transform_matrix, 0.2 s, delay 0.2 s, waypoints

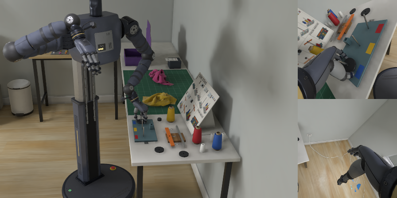R 439 -320 1359, 0 0 -100, 100 0 0, 96, tips 15 -12 123, 21 106 124, 4 106 125, -13 107 122, -28 104 102. L 219 204 807, 1 -1 -100, -96 -29 0, 33, tips 15 -14 124, 15 -79 125, 6 -45 62, -10 -43 56, -22 -42 51. Base. Camera 1683 -1169 1903, -65 64 -42, 69 72 2
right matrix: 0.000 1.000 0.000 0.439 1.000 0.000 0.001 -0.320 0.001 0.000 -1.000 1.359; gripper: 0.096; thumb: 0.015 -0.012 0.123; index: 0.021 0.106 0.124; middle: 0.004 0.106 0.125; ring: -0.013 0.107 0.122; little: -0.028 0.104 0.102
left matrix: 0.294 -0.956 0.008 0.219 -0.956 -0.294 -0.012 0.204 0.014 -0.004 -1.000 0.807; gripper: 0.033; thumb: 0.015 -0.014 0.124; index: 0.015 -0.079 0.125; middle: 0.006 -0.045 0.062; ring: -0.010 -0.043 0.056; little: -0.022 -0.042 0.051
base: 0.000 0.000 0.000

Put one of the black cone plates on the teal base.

right matrix: 0.000 1.000 0.000 0.439 1.000 0.000 0.001 -0.321 0.001 0.000 -1.000 1.359
left matrix: 0.303 -0.953 0.011 0.220 -0.953 -0.303 -0.007 0.203 0.010 -0.009 -1.000 0.805; gripper: 0.040; thumb: 0.015 -0.009 0.124; index: 0.015 -0.084 0.125; middle: 0.006 -0.045 0.064; ring: -0.011 -0.042 0.056; little: -0.021 -0.041 0.052
base: 0.000 0.000 -0.001
